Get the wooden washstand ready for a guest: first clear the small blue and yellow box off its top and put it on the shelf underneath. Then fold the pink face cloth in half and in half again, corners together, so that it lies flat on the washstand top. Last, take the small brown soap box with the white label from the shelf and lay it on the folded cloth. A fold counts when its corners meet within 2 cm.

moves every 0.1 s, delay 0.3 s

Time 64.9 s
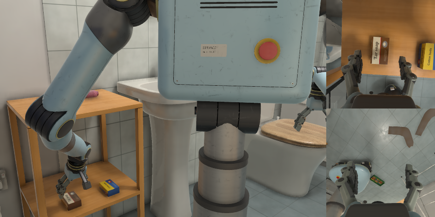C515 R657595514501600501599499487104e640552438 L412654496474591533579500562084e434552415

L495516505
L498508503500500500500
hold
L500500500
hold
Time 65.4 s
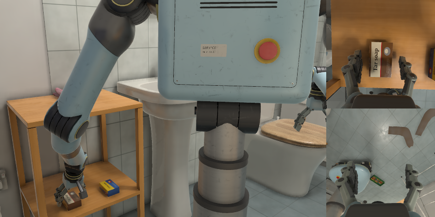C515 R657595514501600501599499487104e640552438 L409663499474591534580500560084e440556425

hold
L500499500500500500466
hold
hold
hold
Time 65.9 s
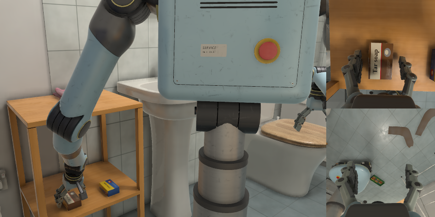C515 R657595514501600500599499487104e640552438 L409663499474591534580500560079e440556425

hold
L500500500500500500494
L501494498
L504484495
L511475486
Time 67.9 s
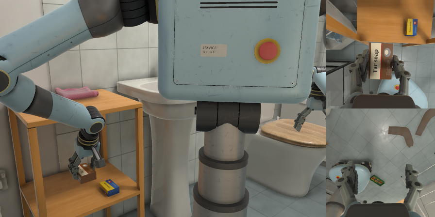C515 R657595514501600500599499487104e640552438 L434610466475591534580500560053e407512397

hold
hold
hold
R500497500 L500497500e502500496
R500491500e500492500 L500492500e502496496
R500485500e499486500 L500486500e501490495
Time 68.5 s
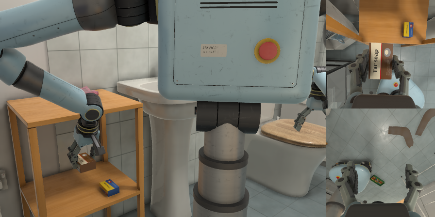C515 R657595514501600501599499487104e640552438 L434605467474591533580500561053e401504407

R500480500e499481500 L500481500e501484496
R500476500e499477500 L500475500e499478499
R500472500e500474500 L500471500e496470506
R500471500e500474500 L500471500e495469508
R500472500e500475500 L500472500e496472505
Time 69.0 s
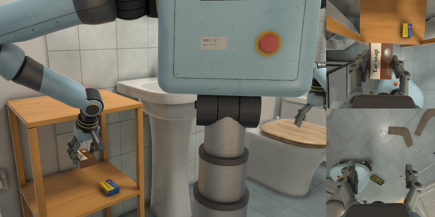C515 R657588514501600501599499487104e640544438 L434599467474591534580500560053e401498406

R500475500e499476500 L500475500e500477498
R500477500e499476500 L500476499e501479495
R500477500e499477499 L500477499e501480495
R500478500e499477499 L500477500e502481494
R500478499e499477499 L500477500e502481494
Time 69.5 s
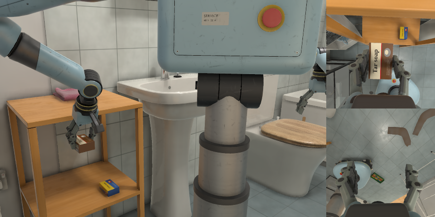C515 R657574515501600501599499487104e640532438 L434584467474591533580500561053e400484407

R500477499e499476499 L500476500e501480495
R500476500e499476499 L500476499e501479496
R500477500e499476500 L500477500e501480495
R500477500e499477500 L499476500e500478498
R500476499e499476500 L500475500e499476500
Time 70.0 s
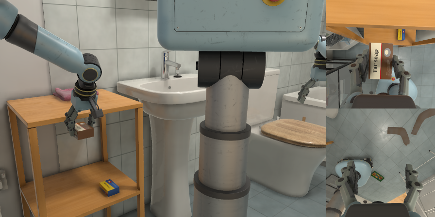C515 R657563514501600501599499487104e639519438 L434573467474591534580500560053e400474405

R500476500e499476500 L500475499e500477499
R500477500e499476500 L500476499e501479497
R500477500e499476500 L500476500e501479496
R500477500e499476499 L500477500e502481495
R500480500e499477499 L500480500e506486489
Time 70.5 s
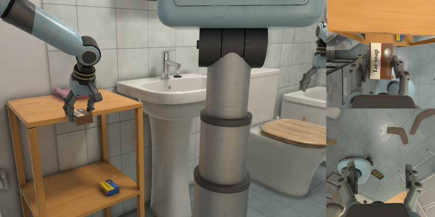C515 R657552514501600500599499487104e639507438 L434562467474591533580500561053e400463404

R500485499e498481499 L500485499e508492485
R500491499e499488499 L500491499e506497489
R500497499 Le502499496
hold
hold
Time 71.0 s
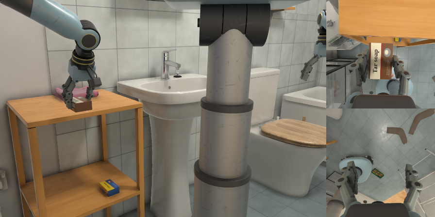C515 R657542514501600501599499487104e638497438 L434552467474591533580500561053e403457399

hold
L497498511500499500500
L493497525
L488497541
L485496550
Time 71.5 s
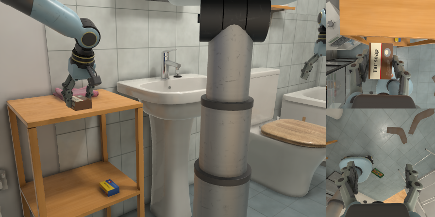C515 R657542514501600501599499487104e638497438 L434552467474591533580500561053e403457400

L483496556501499500500
L483495557
L483495558501499500500
L483495558
L482496558501499501500
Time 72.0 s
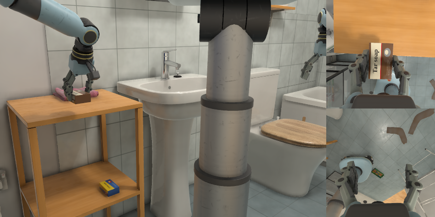C515 R657542514501600501599499487104e638497438 L428551489474591533579500562053e405466410

L483496558501499501500
L483496558
L483496558501499500500
L481498557
L481501556501498501500
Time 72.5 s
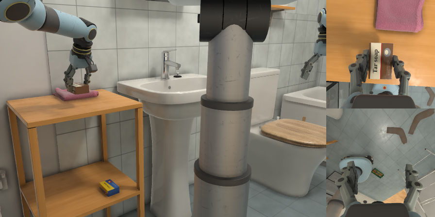C515 R657542514501600501599499487104e638497438 L419549519474591533578500563053e417485426

L480507549
L481513540
L483515528
L487513518
L493507508500500501500
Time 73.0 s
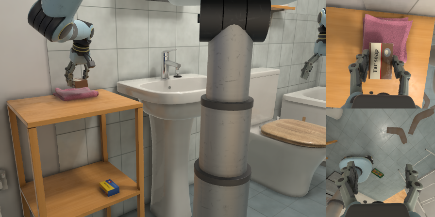C515 R657542514501600501599499487104e638497438 L410550546473591532577500564053e431492450

hold
hold
L499500498
L499500499
L499501499
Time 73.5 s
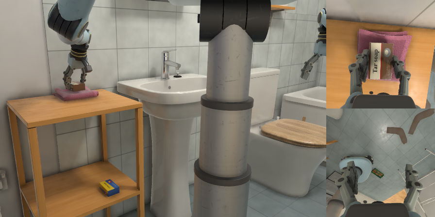C515 R657542514501600501599499487104e638497438 L406554553473591533577500564053e435491456

L500503500
L500504500
L500505500
L500505499
L500505499
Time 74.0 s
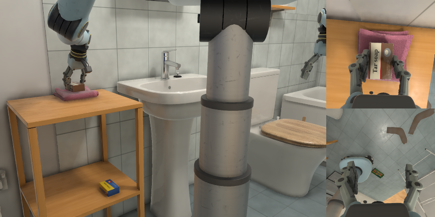C515 R657542514501600501599499487104e638497438 L406556553473591532577500564053e435491457

L500505499
L500505500
L500505500
L500506500
L500499500500500500517
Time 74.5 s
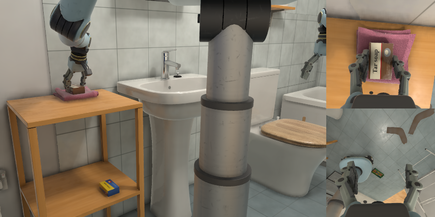C515 R657542514501600501599499487104e638497438 L405558553473591532577500564053e436492457

hold
hold
hold
hold
hold
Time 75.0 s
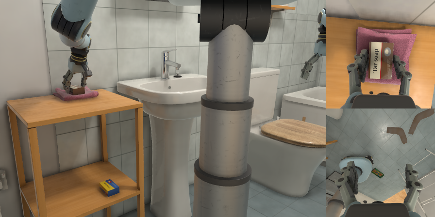C515 R657542514501600500599499487104e638497438 L405559553473591532577500564070e436492457

L501489498
L503478496
L508466489
L514463481
L522465472
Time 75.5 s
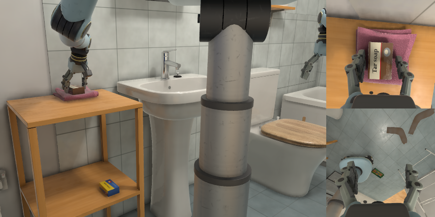C515 R657542514501600500599499487104e638497438 L406555552473590533577500564071e434491456

L526472468
L524479470
L518485476
L510492486
hold
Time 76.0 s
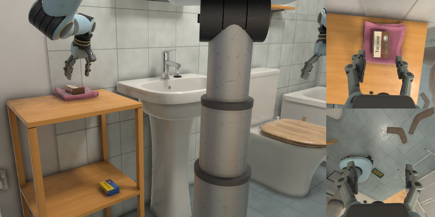C515 R657542514501600500599499487104e638497438 L416539539472590533577500564070e424489441

hold
L500499500
hold
hold
hold
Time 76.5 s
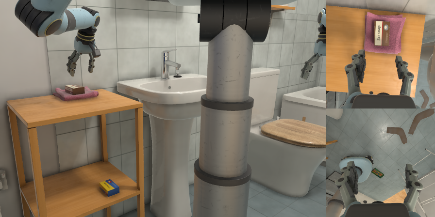C515 R657542514501600500599499487104e638497438 L418538536473591532577500564071e422488438

hold
hold
hold
hold
hold
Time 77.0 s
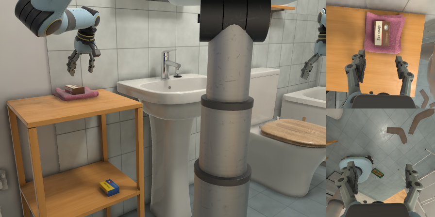C515 R657542514501600501599499487104e638497438 L419537536473591532577500564070e422488438

hold
hold
hold
hold
hold
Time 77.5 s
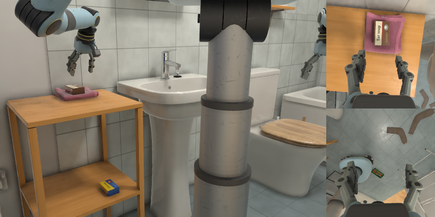C515 R657542514501600501599499487104e638497438 L418537536473591532577500564071e422488438

done
